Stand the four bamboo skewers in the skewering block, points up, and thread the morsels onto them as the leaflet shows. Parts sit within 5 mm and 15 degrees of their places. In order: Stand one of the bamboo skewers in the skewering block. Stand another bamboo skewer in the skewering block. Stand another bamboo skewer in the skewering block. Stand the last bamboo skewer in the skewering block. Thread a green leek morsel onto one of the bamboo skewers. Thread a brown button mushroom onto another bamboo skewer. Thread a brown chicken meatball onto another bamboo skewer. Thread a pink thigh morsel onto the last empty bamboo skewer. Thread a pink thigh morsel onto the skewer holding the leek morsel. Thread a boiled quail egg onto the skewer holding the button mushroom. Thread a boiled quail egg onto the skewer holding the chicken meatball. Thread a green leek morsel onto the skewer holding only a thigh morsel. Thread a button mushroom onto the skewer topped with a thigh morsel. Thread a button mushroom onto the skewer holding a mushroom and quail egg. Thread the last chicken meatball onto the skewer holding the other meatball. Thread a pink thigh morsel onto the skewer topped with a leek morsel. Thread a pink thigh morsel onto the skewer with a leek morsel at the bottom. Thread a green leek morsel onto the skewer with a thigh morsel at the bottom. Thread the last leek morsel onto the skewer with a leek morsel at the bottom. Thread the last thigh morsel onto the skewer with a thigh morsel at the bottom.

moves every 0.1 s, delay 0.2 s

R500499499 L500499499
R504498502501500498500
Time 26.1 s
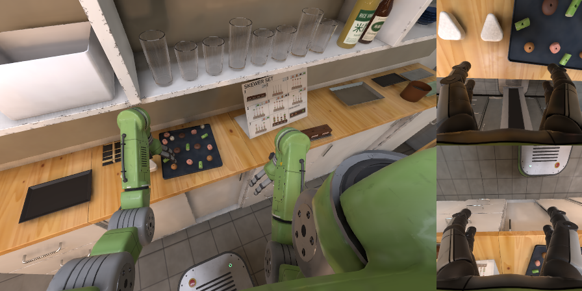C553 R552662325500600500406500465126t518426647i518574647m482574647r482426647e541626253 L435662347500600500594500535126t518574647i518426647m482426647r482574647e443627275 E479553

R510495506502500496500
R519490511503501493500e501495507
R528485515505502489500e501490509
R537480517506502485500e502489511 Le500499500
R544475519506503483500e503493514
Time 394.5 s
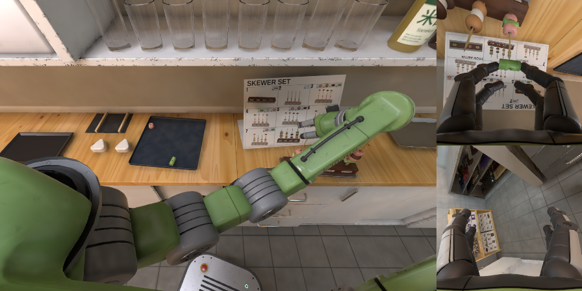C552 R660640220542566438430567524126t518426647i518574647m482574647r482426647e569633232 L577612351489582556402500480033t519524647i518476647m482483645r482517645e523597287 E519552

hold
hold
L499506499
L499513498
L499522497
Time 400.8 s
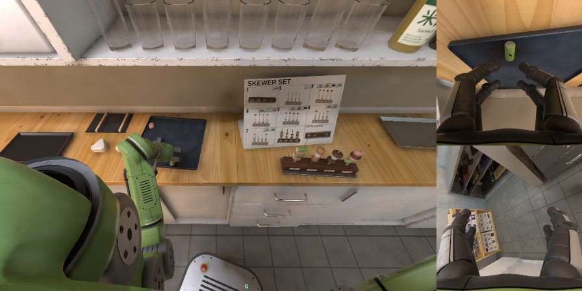C552 R660640220542566438430568524126t518426647i518574647m482574647r482426647e570633232 L452651356515582555404500526030t518523647i518477646m482477646r482523646e457642258 E519552

L499509499t500488500i500511500m500512500r500488500
L499504499t500498500i500502500m500502500r500498500
Lt500495498i500507498m500507498r500493498
Lt500492496i500512495m500510495r500490495
Lt500490496i500513495m500512495r500488495
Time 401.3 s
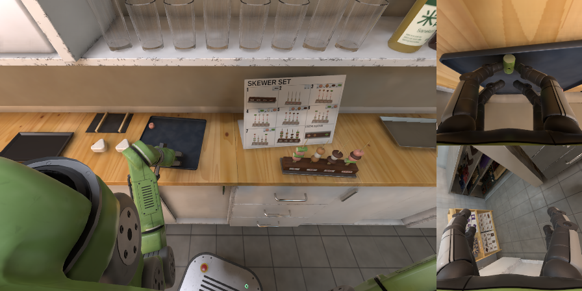C552 R660640220542566438430568524126t518426647i518574647m482574647r482426647e570633232 L452657356515582556404500526016t518515647i518483647m482485647r482515647e458643255 E519552

Lm500509497r500491497
Li500512496
hold
hold
L499494499500498500500
L499488500500495500500
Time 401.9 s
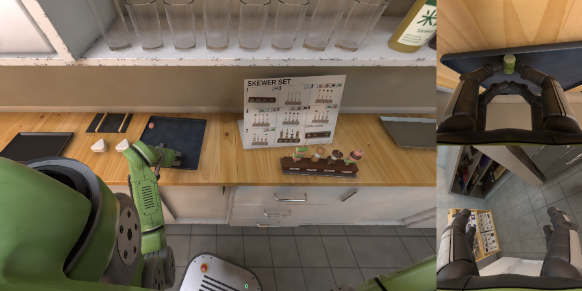C552 R660640220542566438430568524126t518426647i518574647m482574647r482426647e570633232 L453658356515582556404500526013t518514646i518484646m482494643r482506643e458643255 E519552

L499487503500489500500t500493497i500510496m500501499r500499499
L498491504499483500500t500496499i500506498m500497501r500503501
L498493504499476500500t500497499i500505499m500496501r500504501
L498494503500472500500t500496499m500498501r500502501
L498495502501470500500t500494498i500507498m500501500r500499500
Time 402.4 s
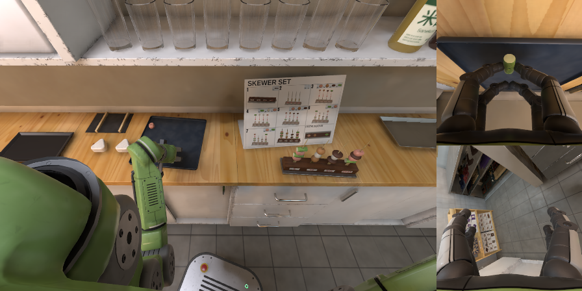C552 R660640220542566438430568524126t518426647i518574647m482574647r482426647e570633232 L452653357504582557400500507014t518514646i518484646m482492644r482508644e457642257 E519552

L498497501500469500500i500509497
L499498501500469500500t500493497i500511496m500504498r500496498
L499499500500469500500t500492497i500512495m500504498r500496498
L498500500500469501500i500513495m500505498r500495498
L498501500500469501500
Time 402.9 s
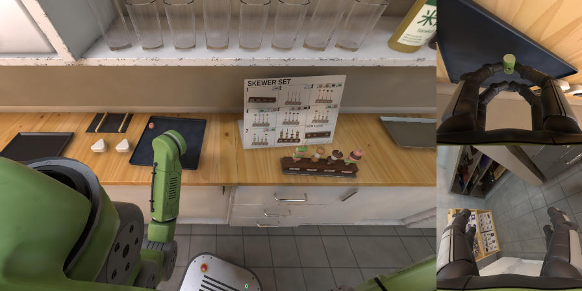C552 R660640220542566438430568524126t518426647i518574647m482574647r482426647e570633232 L450652358474582551411500454014t518514646i518484646m482493643r482507643e458642261 E519552

L499502500500469500500
L499502499500470500500
L499503499500472500500
L498504500500475500500
L498507500500481500500
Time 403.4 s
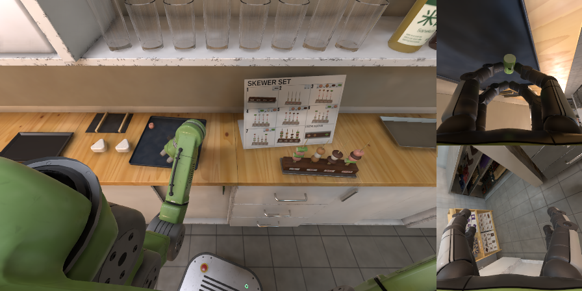C552 R660640220542566438430568524126t518426647i518574647m482574647r482426647e570633232 L449653358450582529449500414013t518514646i518485646m482494643r482506643e462639273 E519552

L498510500500487500500t500493498i500509497m500503499r500497499
L499510499500493500500t500498499i500503499m500501500r500499500
L499508499500497500500t500501500i500499500m500499500r500501500
Lt500501500i500499500m500499500r500501500
Lt500502500i500498500m500498500r500502500
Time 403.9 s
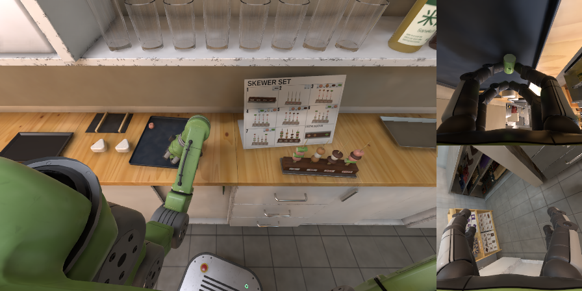C552 R660640220542566438430568524126t518426647i518574647m482574647r482426647e570633232 L449657357444582515474500404014t518515647i518484646m482493644r482507644e464637280 E519552

Lt500502500i500498500m500497500r500503500
Lt500506500i500494500m500492501r500508501
Lt500507500i500492500m500490502r500510502
Lt500507500i500492500m500490502r500510502
Lt500505500i500493501m500493502r500507502
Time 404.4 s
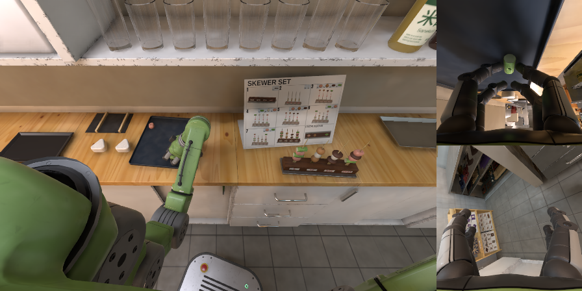C552 R660640220542566438430568524126t518426647i518574647m482574647r482426647e570633232 L449658357444582515474500403023t518519647i518480646m482488644r482512644e464637280 E519552

L499499499m500495501r500505501
L499491499500501500500t500499500m500497501
L499483500500502500500t500502500i500493500m500494500r500506500
L499480500500506500500t500507500i500492500m500489500r500511500
L498483499500510500500i500496500
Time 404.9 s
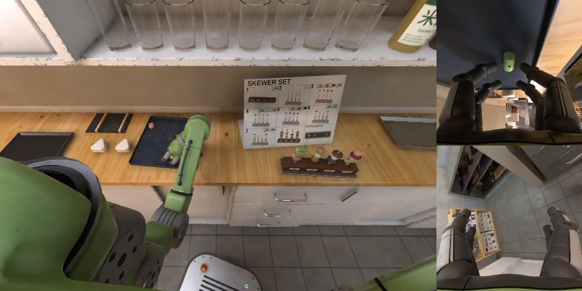C552 R660640220542566438430568524126t518426647i518574647m482574647r482426647e570633232 L449655357444582516473500404036t518524647i518473647m482478646r482522646e464637280 E519552

L498487500500516500500
L499490501500521500500
L499492501499526500500
L499492500499528500500
L500493500499529500500
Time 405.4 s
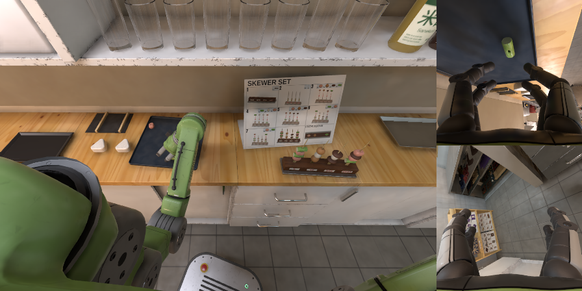C552 R660640220542566438430568524126t518426647i518574647m482574647r482426647e570633232 L449648358451582530448500415048t518532647i518467647m482468646r482532646e463637277 E519552

L501494500499530499500
L501495500499529499500
L500495500500529499500
L500496500500529499500
L501496499500529500500
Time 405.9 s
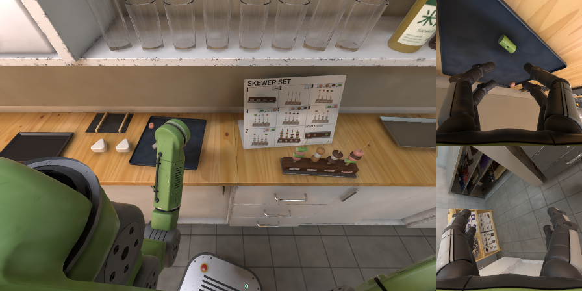C552 R660640220542566438430568524126t518426647i518574647m482574647r482426647e570633232 L450645359473583549412499453048t518532647i518468647m482468646r482532646e459640269 E519552

L501497499501529500500
L501499500501529499500
L501500500501526499500
L502501499501522499500
L501505498501516499500
